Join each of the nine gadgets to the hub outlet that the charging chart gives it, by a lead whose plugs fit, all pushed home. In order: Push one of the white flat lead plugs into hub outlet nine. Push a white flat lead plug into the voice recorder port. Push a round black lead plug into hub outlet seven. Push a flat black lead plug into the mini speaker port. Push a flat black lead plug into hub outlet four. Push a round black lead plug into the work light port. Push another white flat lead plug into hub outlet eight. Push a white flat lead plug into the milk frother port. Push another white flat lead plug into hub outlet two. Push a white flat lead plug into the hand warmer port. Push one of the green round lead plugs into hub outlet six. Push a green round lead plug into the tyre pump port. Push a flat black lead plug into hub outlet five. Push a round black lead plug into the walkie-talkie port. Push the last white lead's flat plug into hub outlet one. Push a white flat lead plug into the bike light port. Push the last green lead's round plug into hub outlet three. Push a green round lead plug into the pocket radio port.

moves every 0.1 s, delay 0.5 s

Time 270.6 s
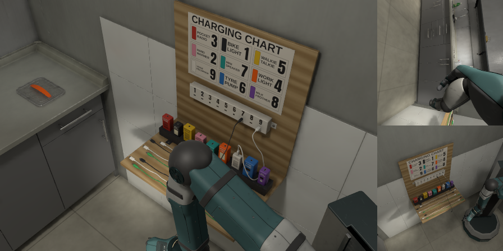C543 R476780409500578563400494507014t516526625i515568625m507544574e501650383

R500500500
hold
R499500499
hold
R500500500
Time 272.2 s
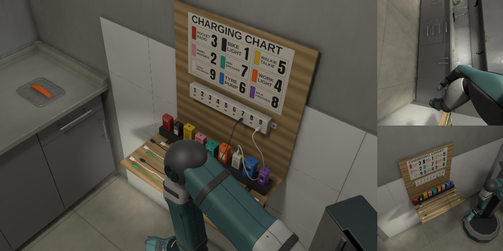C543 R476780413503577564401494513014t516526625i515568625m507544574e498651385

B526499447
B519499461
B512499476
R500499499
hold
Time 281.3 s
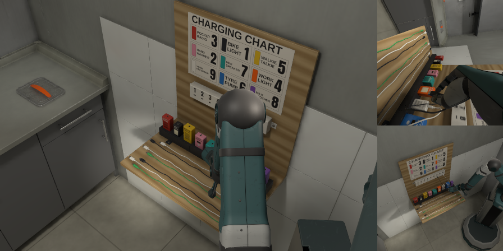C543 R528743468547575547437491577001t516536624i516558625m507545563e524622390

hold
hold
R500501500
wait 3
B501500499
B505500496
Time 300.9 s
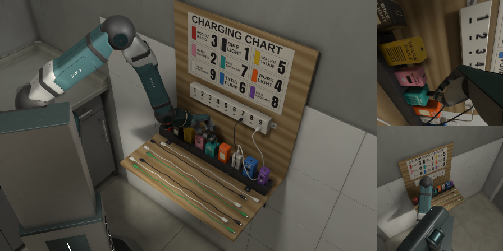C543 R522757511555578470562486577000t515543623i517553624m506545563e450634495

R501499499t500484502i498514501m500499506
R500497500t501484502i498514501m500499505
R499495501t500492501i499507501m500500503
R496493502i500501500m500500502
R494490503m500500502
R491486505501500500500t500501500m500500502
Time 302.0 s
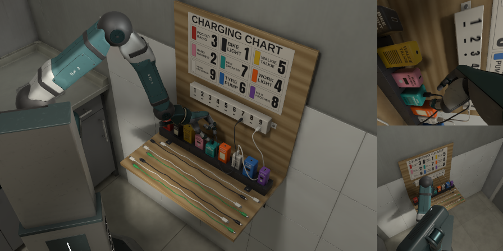C543 R521753512554579471561487578016t515525625i515568625m506544571e447631494

R487492507508503502500
hold
hold
hold
hold
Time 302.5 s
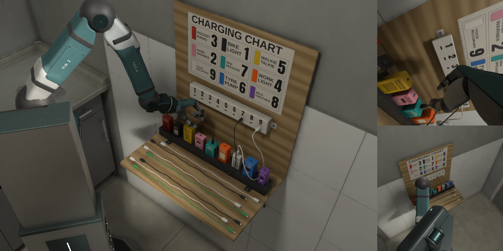C543 R507742519550585484567473569015t515526625i515568625m506544574e437620495

R499500500
B495500506
B486500515
B475499526
B465499536
R500500500 B457498545
B449498553
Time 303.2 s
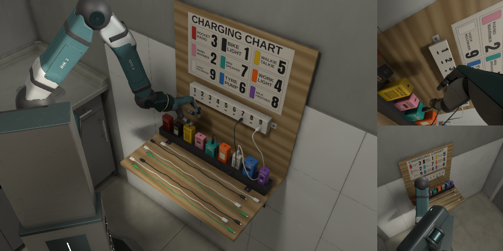C543 R505740521549586487568471567015t515526625i515568625m506544574e435618495

B442497560
B437496566
B434496571
B431495571
R500500501 B431495572
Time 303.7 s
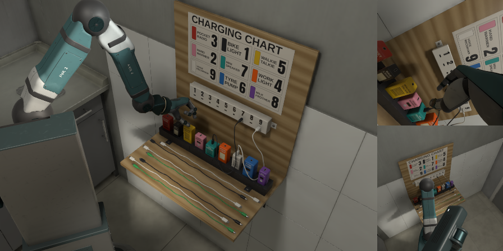C543 R501740519550586493559471575015t515526625i515568625m506544574e434618486

B432495570
B435496567
B439496563
B445497557
B451497550
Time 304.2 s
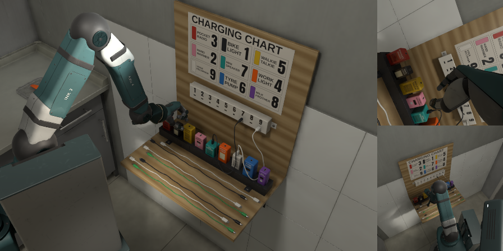C543 R494740514550586506538471588015t515526625i515568625m506544574e438618466

B459498542
B469499532
R500501500 B479499520
B489499511
R500500500
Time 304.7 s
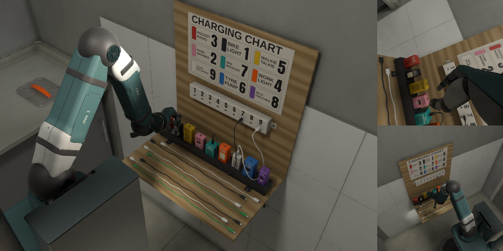C543 R490740507547586518517471594015t515526625i515568625m506544574e446618447

hold
hold
hold
hold
R496506505501502505500t500506500i500495500 B500500500
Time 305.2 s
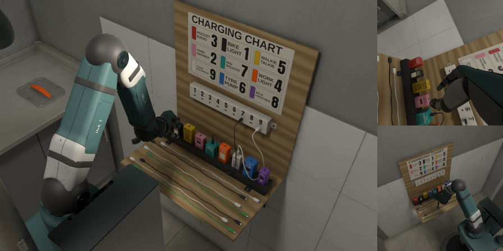C543 R489740504545586522508471595015t515526625i515568625m506544574e452618439

R492513511502504511500
R487522517502507517500t500506500i500495500
R484527522502510521500t500505500i500495500
R482530524502512523500t500505500i501495500
R481530525502512523500t500505500i501495500
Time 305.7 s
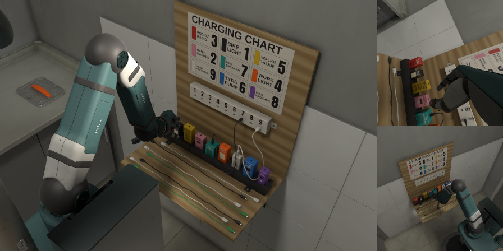C543 R489741504545587522509471595014t515527625i515567625m506544574e452618439

R481530525501513523500t500503499i500497499
R481530524501514522500t500509497i501492497m500500498
R481530524500515522500t500504499i500497499m499500500
R481530523500514520500t501507498i501493498m500500498
R484524519500512516500t501506498m500500497
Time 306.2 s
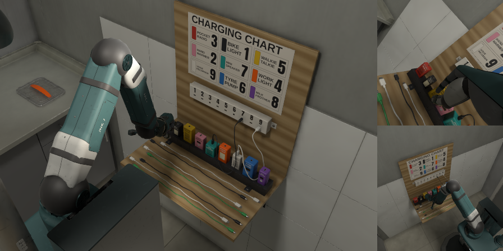C543 R480754514516597520534476591001t515536625i516559626m506544574e452626447

R489517513500509512500t501510496i502490496
R494509506500505506500t500503499i500497499m500500497
Rt500499500i500501500m500500497
R500500500500500500500m500500497
Ri500501500m500500497
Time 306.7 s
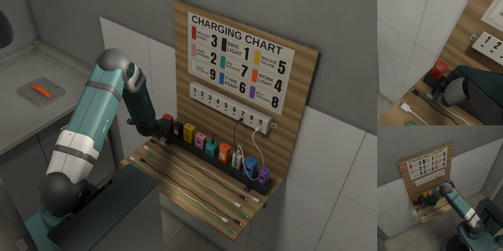C543 R469771527483596521562495578000t516542623i517553624m506544573e451640459

Rt500503499i500498499m500500499
R500501500t501509497i501492497
R500506501501501501500t501514495i502488495m500500499
R499513503t501510497i501491497m500500497
R499519503501502501500t500501500i500500501
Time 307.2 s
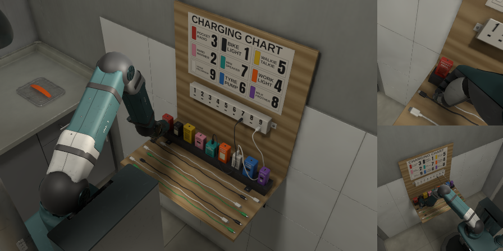C543 R467774530477595522568500574000t515541623i517554624m506544568e450644462

R499522503501502501500t500498500i500502501m500501498
R495517506502501501500t500494501i500504501m500499506
R490509509501499501500m500499506
R487503511501498500500t500497501
R486501511500497500500m500500502
R484501511499496500500m500500502
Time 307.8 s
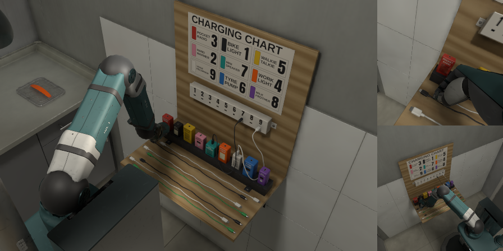C543 R467779530476594523569500573000t515543623i516554624m506544565e451649464

R483501511499496500500m500500502
R484502511501497500500m500500502
R485504511501498501500m500500502
R488506508501499501500m500500502
R491507507501500501500t501500501
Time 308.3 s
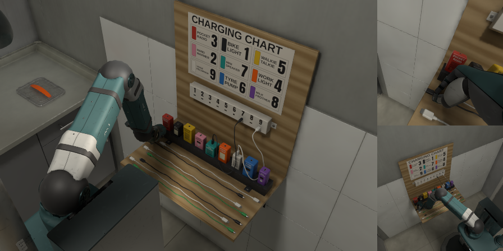C543 R462783535474594524567500574000t515538624i516557625m506543570e449654467

Rt501507498i501493498m500500499
Rt502514495i502487495m500500497
Rt502514495i502486495
Rt500496501i499503501m500500502
hold
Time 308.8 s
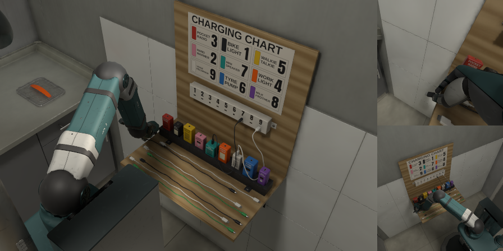C543 R454785541472593523564500577000t515538624i516558625m506543574e444657469

Rt499489501i498509501
Rt500488501i499511501
hold
hold
Rt500498500
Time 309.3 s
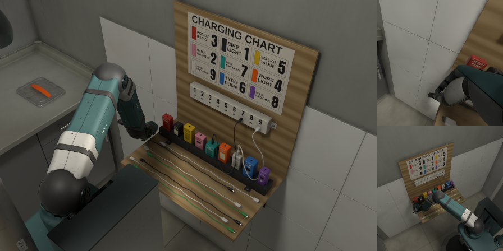C543 R453785541471593523564500577000t516542623i517553624m506543572e444658469

hold
hold
hold
hold
hold
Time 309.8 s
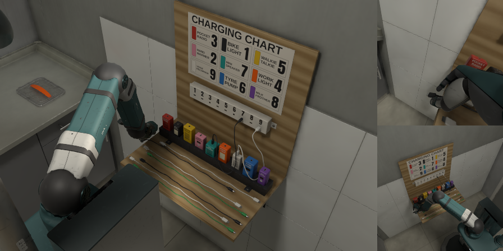C543 R453785541471593524564500577011t515529625i516565626m506543575e444658469

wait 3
R499504501
R498507502501500501500
R498509502
R498509501
hold
hold
R500500500
hold
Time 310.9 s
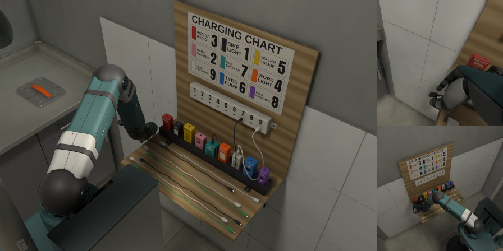C543 R452787542471593524564500577012t515528625i516566626m506543575e444659470

Rt500506500i500494500
hold
Rt500506500i500493500
Rt500505500i501493500
Rt500505500i501493500
Rt500503498i501495498m500500499
Rt500508497i501492496m500500497
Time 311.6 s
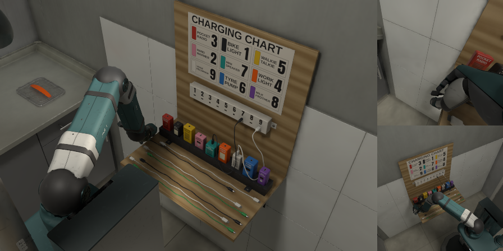C543 R452789542471593524564500577008t515531625i516563626m506543575e443661470

Rt501512496i502489495
Rm500500497
Rm500500497
Rm500500497
Rm500500497
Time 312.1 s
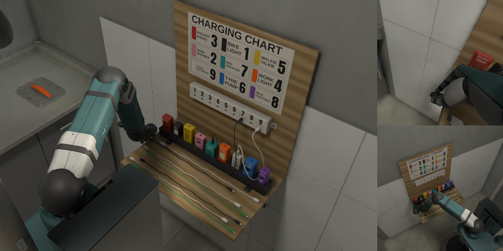C543 R452789542471593524564500577002t515534625i516557626m506543574e443661470

hold
Rm500500497
hold
Rm500500497
hold
Ri501490497m500501497
hold
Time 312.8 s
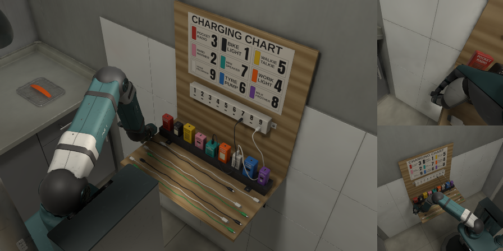C543 R452789542471593524564500577001t515535624i516557625m507544567e443661470

hold
R500495500t502513496i502487496
R500489501i502487495
R499481501
R499474500
R502464498498501501500t502514495
